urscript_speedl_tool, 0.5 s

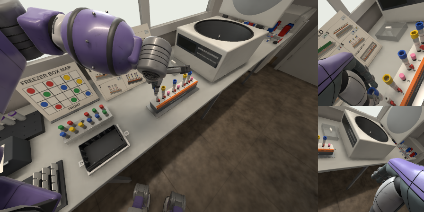R 397 133 105, 0 100 0, 21 0 98, 96, tips 15 -12 123, 21 106 124, 4 106 125, -13 107 122. L -13 329 330, 0 100 0, 16 0 -99, 12, tips 15 -33 125, 23 -60 125, 6 -60 125, -10 -43 56. Base. Head 12 54. Camera 1247, 0 81 58, 100 0 0

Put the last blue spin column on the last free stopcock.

speedl(in_tool([0.000, 0.000, 0.000, 0.00, 0.00, 0.00]), a=5) # right
rq_move(0) # right
set_thumb([0.000, 0.000, 0.000]) # right
set_index([0.000, 0.000, 0.000]) # right
set_middle([0.000, 0.000, 0.000]) # right
set_ring([0.000, 0.000, 0.000]) # right
speedl(in_tool([0.009, 0.000, 0.000, -0.01, 0.01, 0.02]), a=5) # left
rq_move(255) # left
set_thumb([0.000, 0.000, 0.000]) # left
set_index([0.000, 0.000, 0.000]) # left
set_middle([0.000, 0.000, 0.000]) # left
set_ring([0.000, 0.000, 0.000]) # left
set_base([0.000, 0.000, 0.000])
set_head([0.00, 0.00])
